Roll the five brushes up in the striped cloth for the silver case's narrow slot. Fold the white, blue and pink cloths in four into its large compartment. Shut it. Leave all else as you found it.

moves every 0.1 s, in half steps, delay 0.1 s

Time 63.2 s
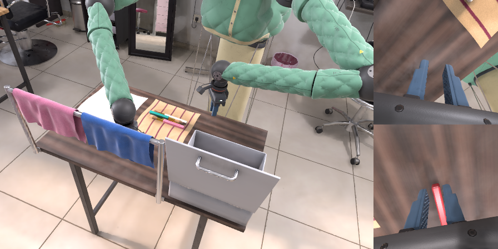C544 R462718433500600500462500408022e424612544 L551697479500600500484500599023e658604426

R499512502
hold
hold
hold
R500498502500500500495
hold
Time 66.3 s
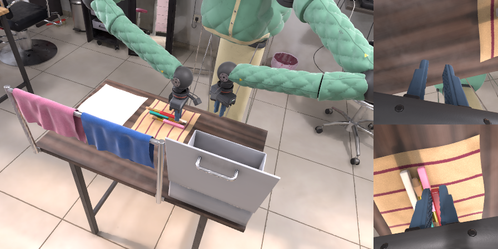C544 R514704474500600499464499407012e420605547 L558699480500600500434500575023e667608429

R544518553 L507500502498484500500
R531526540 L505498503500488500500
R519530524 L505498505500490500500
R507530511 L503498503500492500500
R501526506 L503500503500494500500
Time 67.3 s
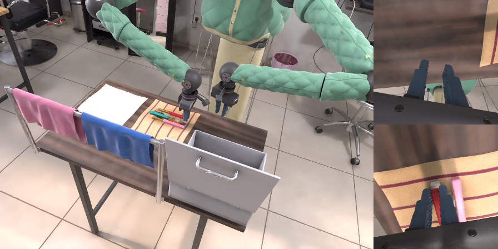C544 R523713483500600500465500406012e423613546 L560699481500600500424500565023e669609431

hold
R500504500
R501512498
hold
hold
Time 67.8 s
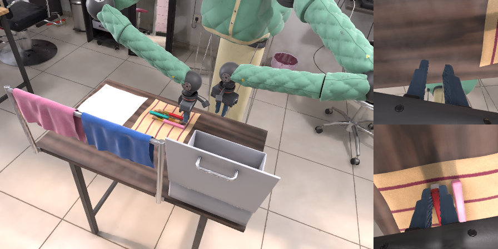C544 R523715483500600500465500406012e424614546 L560699481500600500424500565023e669609431

hold
R499498502500500500510
R500498502500500500508
R500498502
hold
hold
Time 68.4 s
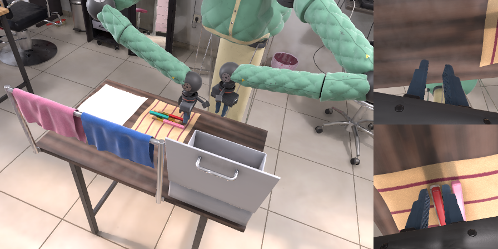C544 R523716483500600500465500406020e424615546 L560699481500600500424500565023e669609431

hold
hold
R499476502 L499496504500498500512
R499456504 L499496504500496500500
R497452505500504500500 L500498506500494500500
R496462507500510500500 L498498507500492500500
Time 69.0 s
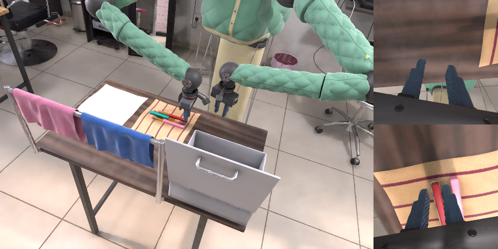C544 R523710483500600500464500407020e423612546 L560699481500600500423500564035e669610431

R488472511500520500500 L496498509500490500500
R480482518500528500500e483496521 L493498512500488498500
R468486529500534500500 L489498515500486498500
R460488537500536500500 L484500519500486500500e475506492
R452490545500538500500 L479504522498488500500
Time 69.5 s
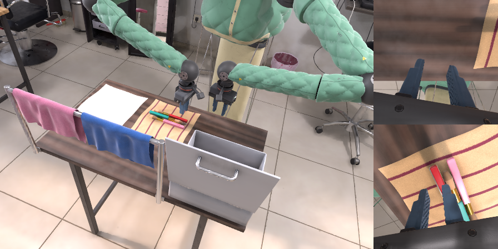C544 R517705487500600500444500417020e418610551 L558700483500600500417500555035e667612430

R449492550500538500500 L473504523498488500500
R451494550500538500500 L471504524500486500500
R452494547500538500500e468502562 L470506526500486500500
R459494543500536500500e473502556 L472508526500488500500
R465496540500538500500e478508553 L472506526500492500500
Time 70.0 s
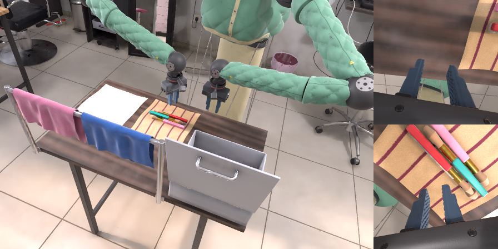C544 R504703499500600500419500441020e408611568 L551702489500600500411500545035e657617429

R469498539500538500500e482510550 L468504527500494500500
R472500536500538500500e485510545 L466504529500496500500
R475502533500536500500 L464504530500496500500
R475502533500538500500 L464504530500496500500
R475502533500538500500 L464506530500494502500
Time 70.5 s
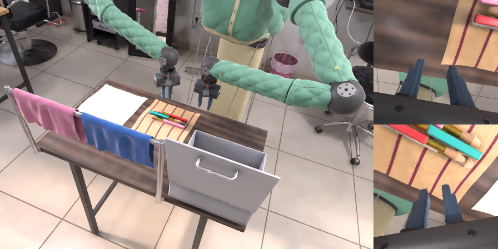C544 R497703507500600500405500469020e403613582 L543703495501600500409500540035e645623428

R479504532500538500500 L466506527e449518503
R483506529500536500500 L471508524498496500500
R484506527500536500500 L474508521498496500500
R489508523500534500500 L482510517500496500500
R492508518500530500500e497510521 L488512511
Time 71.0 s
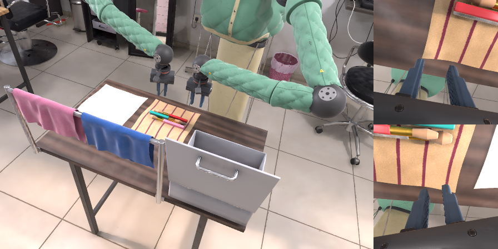C544 R491705516500600500400500507020e400617594 L534706502500600500407500536035e633628428

R496510516500528500500 L492516508
R499512513500524500500 L495518505
R501520512500520500500 L497518505
R501524510500518500500 L499518504
R500522508500514500500 L499514502
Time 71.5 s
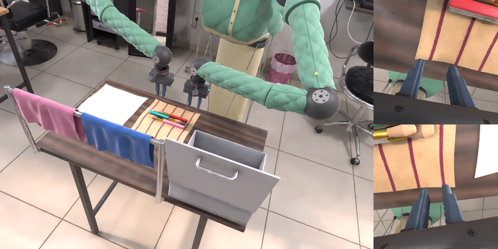C544 R490710519500600500404500529020e400620600 L532711503500600500407500536035e630632430

R501516504500510500500 L500510502
R501508504
hold
R502498501
hold
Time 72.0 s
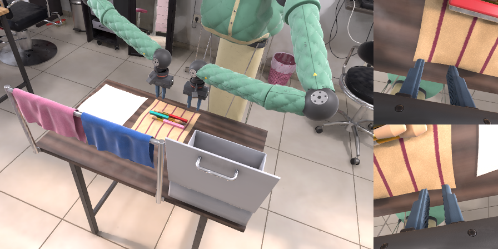C544 R490713520500600500406500535020e401623601 L531713504500600500407500536035e630633430

hold
hold
hold
R502498500
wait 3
R501506504500500500512 L502506501500500500497
R500514506 L504514499
R500518506 L506520499e500502502
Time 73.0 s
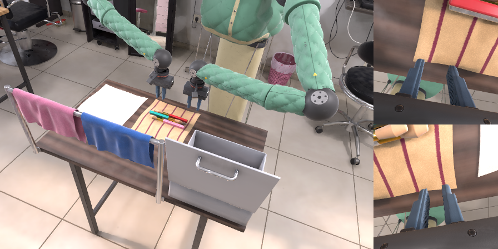C544 R490714520500600500406500535020e401624601 L531714503500600500407500536034e630634430

R500520506 L506520500
R501522504 L506522500
R501522504 L504524501
R502518501e504506491 L502518500
R500512502 L500512502
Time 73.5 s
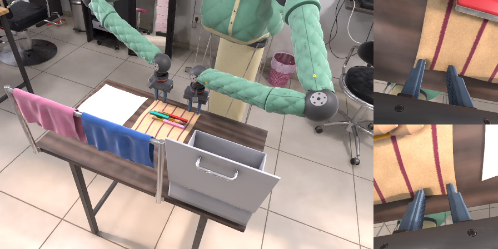C544 R490720521501600500406500535032e402627602 L533720503500600500407500536032e631636431

hold
R502500501
R502500501
hold
hold
L502500501
R502502501
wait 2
R502502501500500500497 L499500502500500500497
